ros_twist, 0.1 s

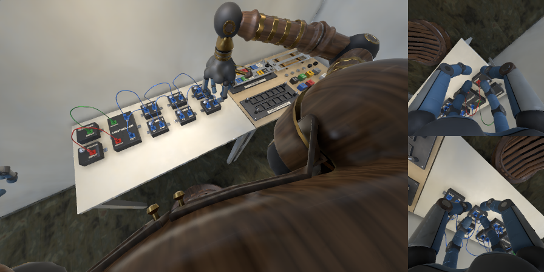R 486 -300 280, 0 3 -100, 13 99 3, 36, tips 0 -28 179, 27 0 179, 0 28 179, -28 0 179. L 457 529 290, 0 0 -100, 0 100 0, 36, tips 0 28 179, 27 0 179, 0 -28 179, -27 0 179. Base. Camera 92 -29 752, 42 -22 -88, -46 -89 0

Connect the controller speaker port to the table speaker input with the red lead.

right_twist: {linear: {x: -0.067, y: -0.257, z: 0.022}, angular: {x: -0.08, y: -0.03, z: 0.30}}
right_gripper: {position: 0.036}
right_thumb: {thumb_x: 0.000, thumb_y: 0.000, thumb_z: 0.000}
right_index: {index_x: 0.000, index_y: 0.000, index_z: 0.000}
right_middle: {middle_x: 0.000, middle_y: 0.000, middle_z: 0.000}
right_ring: {ring_x: 0.000, ring_y: 0.000, ring_z: 0.000}
left_twist: {linear: {x: -0.001, y: -0.004, z: 0.003}, angular: {x: 0.00, y: 0.00, z: 0.00}}
left_gripper: {position: 0.036}
left_thumb: {thumb_x: 0.000, thumb_y: 0.000, thumb_z: 0.000}
left_index: {index_x: 0.000, index_y: 0.000, index_z: 0.000}
left_middle: {middle_x: 0.000, middle_y: 0.000, middle_z: 0.000}
left_ring: {ring_x: 0.000, ring_y: 0.000, ring_z: 0.000}
cmd_vel: {linear: {x: 0.000, y: 0.000}, angular: {z: 0.00}}
